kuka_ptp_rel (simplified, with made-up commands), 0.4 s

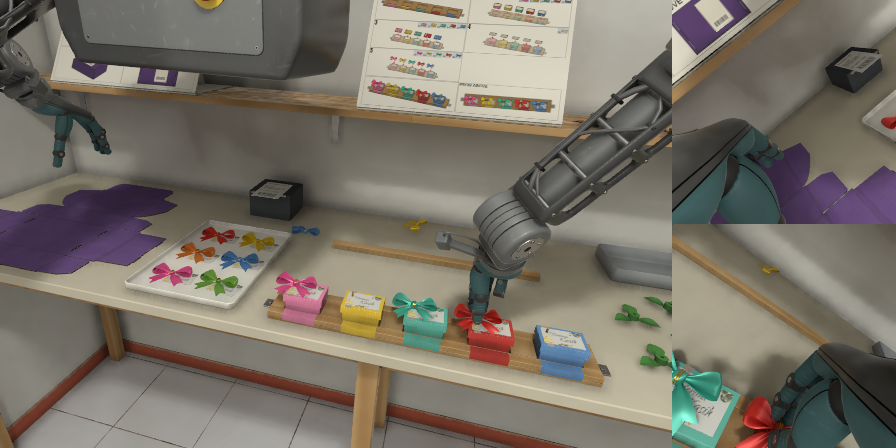R joints -30 94 -59 128 -48 -48 128, 146 -389 60, -4 -2 -100, 100 1 -4, 7, tips 14 31 124, 24 52 125, 6 55 124, -10 43 55. L joints -61 0 58 137 72 -63 -42, 145 474 206, 1 -1 -100, -100 2 -1, 96, tips 15 12 123, 21 -106 124, 4 -106 125, -13 -107 122. Torso joints 486. Base. Camera -491 -363 476, 85 32 -41, 37 -93 5

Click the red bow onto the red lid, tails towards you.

R: PTP_REL {A1 -0.05, A2 2.27, A3 -0.34, A4 1.77, A5 -0.02, A6 -0.67, A7 1.03}
R: GRIP(0.0)
L: PTP_REL {A1 0.02, A2 -0.11, A3 -0.21, A4 0.04, A5 -0.16, A6 0.08, A7 0.00}
